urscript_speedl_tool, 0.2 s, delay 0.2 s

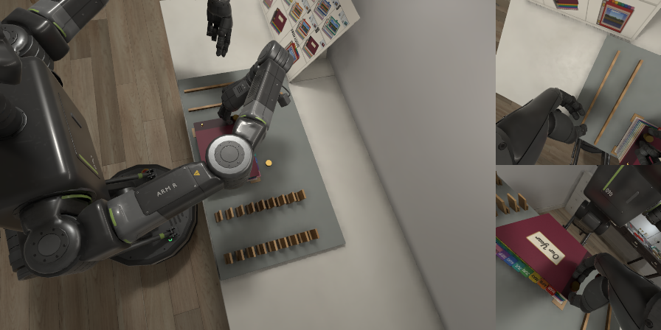R 28 709 400, 0 100 0, -91 0 -41, 28, tips 15 25 124, 24 68 125, 6 68 126, -10 40 66, -21 39 59. L -26 645 592, -15 67 -72, -16 -74 -65, 15, tips 15 -32 125, 24 -62 126, 6 -62 126, -10 -41 66, -21 -40 59. Base. Camera 1592, 9 94 32, 100 -9 0

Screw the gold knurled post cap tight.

speedl(in_tool([0.000, 0.002, 0.001, 0.03, 0.02, 0.02]), a=5) # right
rq_move(219) # right
set_thumb([0.001, 0.008, 0.000]) # right
set_index([0.000, -0.014, 0.000]) # right
set_middle([0.000, -0.018, 0.000]) # right
set_ring([0.000, 0.000, 0.000]) # right
set_little([0.000, 0.000, 0.000]) # right
speedl(in_tool([0.000, 0.000, 0.000, 0.00, 0.00, 0.00]), a=5) # left
rq_move(217) # left
set_thumb([0.000, 0.000, 0.000]) # left
set_index([0.000, 0.000, 0.000]) # left
set_middle([0.000, 0.000, 0.000]) # left
set_ring([0.000, 0.000, 0.000]) # left
set_little([0.000, 0.000, 0.000]) # left
set_base([0.000, 0.000, 0.00])
